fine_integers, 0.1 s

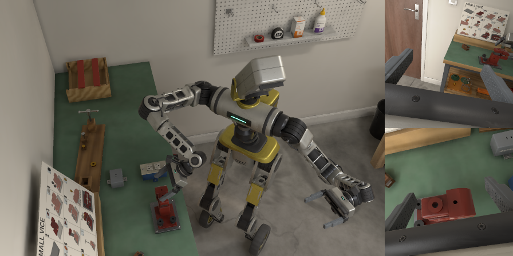R 491 -148 149, 55 -52 -65, -68 -73 2, 110. L 326 446 250, 82 -57 -7, -58 -81 -4, 110. Base. Camera 1241 494 1497, -59 -38 -71, -55 84 0
49130,-14845,14928,24211,-9344,11018,10992,32608,44568,24971,19428,-6634,18384,11000,0,0,0

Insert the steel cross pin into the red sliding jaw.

48556,-17975,16478,24842,-7908,9958,10992,32595,44526,25034,19436,-6643,18384,11000,6,-8,-3
